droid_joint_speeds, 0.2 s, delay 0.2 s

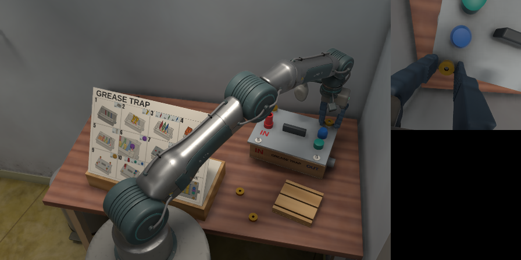R joints 63 63 45 0 71 -26, 371 -672 138, 0 -1 -100, 60 80 0, 35. Torso joints 249. Base. Camera -573 -78 1197, 69 -10 -72, -20 -98 -6

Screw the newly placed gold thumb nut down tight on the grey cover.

[0.04, -0.02, 0.05, -0.02, -0.01, -2.13, 0.61, 0.000, 0.000, 0.000, 0.00]
